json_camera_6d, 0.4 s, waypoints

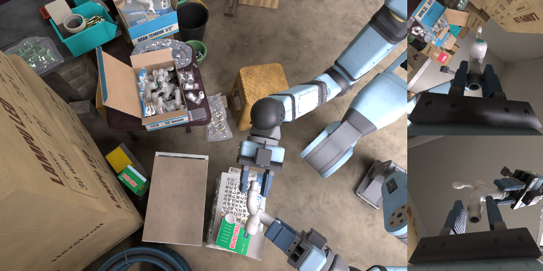R 114 121 596, -19 98 -3, 98 18 -4, 38. L 155 204 572, -76 -54 36, -36 -10 -93, 28. Camera 1311, 0 -37 -93
{"right": {"position": [0.114, 0.121, 0.596], "rotation": [0.031, 0.040, 0.999, 0.982, 0.184, -0.038], "gripper": 0.038}, "left": {"position": [0.155, 0.204, 0.572], "rotation": [-0.532, 0.838, 0.120, -0.365, -0.099, -0.926], "gripper": 0.028}}

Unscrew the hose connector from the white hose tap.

{"right": {"position": [0.114, 0.121, 0.596], "rotation": [0.029, 0.040, 0.999, 0.982, 0.186, -0.036], "gripper": 0.000}, "left": {"position": [0.155, 0.204, 0.572], "rotation": [-0.532, 0.838, 0.120, -0.364, -0.098, -0.926], "gripper": 0.000}}
